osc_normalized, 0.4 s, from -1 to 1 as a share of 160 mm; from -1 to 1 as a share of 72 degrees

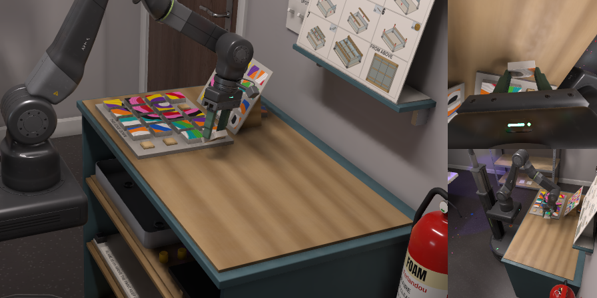R 514 -104 84, -22 -4 -98, -88 -43 21, 49. Base. Camera -300 -1622 905, 44 78 -45, 89 -45 7

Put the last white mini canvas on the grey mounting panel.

[-0.347, 0.229, -0.008, 0.141, 0.172, 0.363, 0.27, 0.000, 0.000, 0.000]
